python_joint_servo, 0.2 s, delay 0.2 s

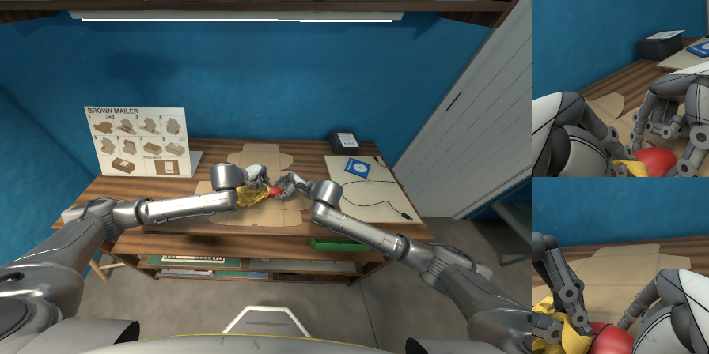R joints 28 39 -56 112 18 -42 91, 591 -20 847, 0 71 -70, 100 1 1, 28, tips 14 21 133, 16 83 135, 7 47 74, -11 45 66. L joints 41 43 -65 119 19 -55 75, 586 24 874, 4 -35 -94, -94 31 -15, 0, tips 18 -46 134, 27 -55 136, 7 -52 136, -11 -46 129. Torso joints 732. Base. Head 3 47. Camera 133 4 1430, 67 3 -74, 5 -100 0
right.servo_j([0.493, 0.675, -0.972, 1.963, 0.311, -0.727, 1.596])
right.gripper.move(0.028)
right.move_thumb(0.014, 0.021, 0.133)
right.move_index(0.016, 0.083, 0.135)
right.move_middle(0.007, 0.047, 0.074)
right.move_ring(-0.011, 0.045, 0.066)
left.servo_j([0.724, 0.747, -1.142, 2.069, 0.325, -0.965, 1.317])
left.gripper.move(0.000)
left.move_thumb(0.018, -0.046, 0.134)
left.move_index(0.027, -0.055, 0.136)
left.move_middle(0.007, -0.052, 0.136)
left.move_ring(-0.011, -0.046, 0.129)
torso.move(0.732)
base.move(0.000, 0.000, 0.000)
head.move(0.046, 0.827)

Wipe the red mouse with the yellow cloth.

right.servo_j([0.493, 0.674, -0.978, 1.962, 0.317, -0.729, 1.593])
right.gripper.move(0.013)
right.move_thumb(0.016, 0.028, 0.132)
right.move_index(0.018, 0.068, 0.133)
right.move_middle(0.007, 0.047, 0.073)
right.move_ring(-0.011, 0.045, 0.065)
left.servo_j([0.810, 0.807, -1.144, 2.033, 0.594, -0.858, 1.244])
left.move_thumb(0.023, -0.084, 0.112)
left.move_index(0.018, -0.029, 0.122)
left.move_middle(0.005, -0.040, 0.129)
torso.move(0.731)
